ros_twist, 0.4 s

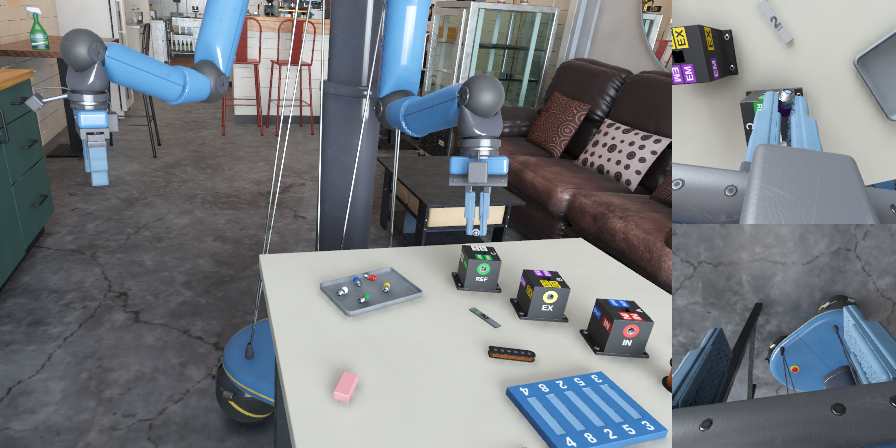R 537 -230 148, 5 1 -100, -53 -85 -4, 94. L 329 466 129, 23 18 -96, 17 -98 -14, 11. Base. Camera 1153 594 463, -83 -40 -40, -46 89 6

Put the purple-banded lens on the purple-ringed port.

right_twist: {linear: {x: 0.000, y: 0.000, z: 0.000}, angular: {x: 0.00, y: 0.00, z: 0.00}}
right_gripper: {position: 0.094}
left_twist: {linear: {x: -0.040, y: 0.096, z: -0.033}, angular: {x: -0.46, y: 0.41, z: 0.58}}
left_gripper: {position: 0.008}
cmd_vel: {linear: {x: 0.000, y: 0.000}, angular: {z: 0.000}}
